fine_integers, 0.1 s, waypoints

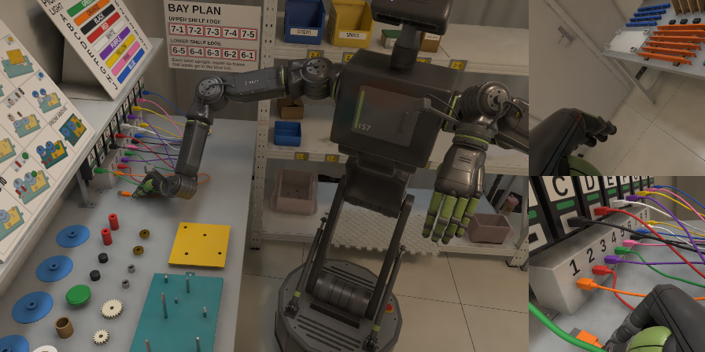R 370 -661 12, 35 -64 -68, -83 -55 9, 0, tips 19 42 126, 17 51 125, 7 45 63, -10 43 56, -22 42 51. L 461 177 372, 0 0 -100, -100 0 0, 96, tips 15 12 123, 21 -106 124, 4 -106 125, -13 -107 122, -28 -104 102. Base. Camera 1153 124 889, -73 -32 -60, -44 90 6
37013,-66138,1212,22537,-11490,9097,0,1928,4194,12578,1662,5100,12549,651,4492,6258,-1005,4305,5590,-2173,4166,5084,46072,17745,37212,22214,-22192,-31,9600,1507,1199,12309,2109,-10564,12424,398,-10618,12530,-1254,-10691,12154,-2814,-10436,10223,0,0,0

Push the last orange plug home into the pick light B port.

37095,-66091,1538,22491,-11625,9033,13,1528,3394,12478,1562,6200,12649,651,4392,7158,-1005,3905,6089,-2073,3966,5684,46040,17707,37238,22219,-22192,-4,9600,1507,1199,12309,2109,-10564,12424,398,-10617,12530,-1254,-10691,12154,-2814,-10436,10223,3,-9,7
